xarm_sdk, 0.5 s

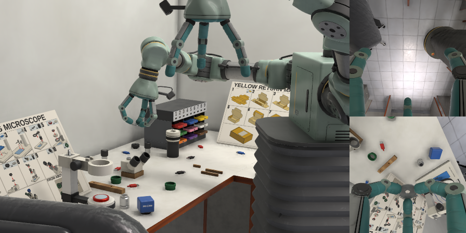R 563 -208 246, 23 7 -97, 23 96 12, 26, tips 0 -21 132, 19 10 132, -18 11 133. L 422 421 506, -1 0 -100, 0 -100 0, 142, tips 0 82 147, 71 -41 147, -71 -41 147. Base. Camera 548 1501 638, -6 -98 -21, -100 6 2
right.set_servo_cartesian([563.3, -208.2, 245.7, 172.9, 11.9, 164.9])
right.set_gripper_position(158)
right.move_thumb(0.0, -21.0, 132.3)
right.move_index(19.1, 10.1, 132.2)
right.move_middle(-18.2, 10.5, 132.5)
left.set_servo_cartesian([422.4, 421.4, 506.3, -179.9, 0.4, 0.0])
left.set_gripper_position(850)
left.move_thumb(0.0, 82.0, 146.6)
left.move_index(71.1, -41.1, 146.5)
left.move_middle(-71.1, -41.0, 146.5)
base.move(0.0, 0.0, 0.0)

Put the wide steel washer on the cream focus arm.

right.set_servo_cartesian([567.8, -209.8, 242.2, 173.0, 11.5, 164.9])
right.set_gripper_position(69)
right.move_thumb(0.0, -17.1, 130.3)
right.move_index(15.7, 6.7, 130.1)
right.move_middle(-14.7, 8.7, 130.1)
left.set_servo_cartesian([428.4, 419.4, 505.0, -179.8, 0.7, 0.0])
base.move(53.2, -22.2, 10.8)
